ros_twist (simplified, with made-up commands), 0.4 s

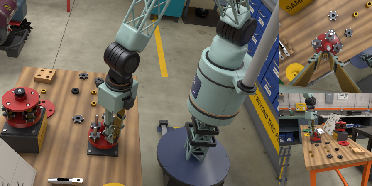R 575 482 86, 0 0 -100, -64 -77 0, 33. Camera 615 1255 924, -11 -77 -63, -99 4 13

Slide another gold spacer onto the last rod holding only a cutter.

twist: {linear: {x: 0.004, y: -0.009, z: 0.091}, angular: {x: 0.00, y: 0.00, z: 0.00}}
gripper: {position: 0.033}
